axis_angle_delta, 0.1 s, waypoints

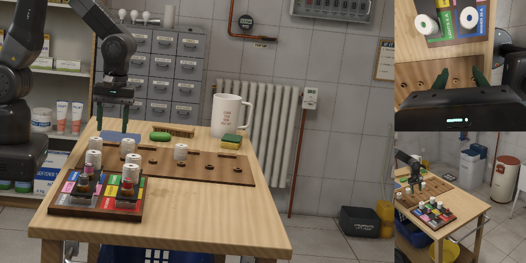R 388 -159 984, 0 -1 -100, -100 5 0, 58. Base. Camera 502 -1957 1447, 7 97 -24, 99 -4 10

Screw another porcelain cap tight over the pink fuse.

position: -0.9 2.8 0.0; rotation: 0.06 0.01 1.00 9.7
base: 0.0 0.0 0.0
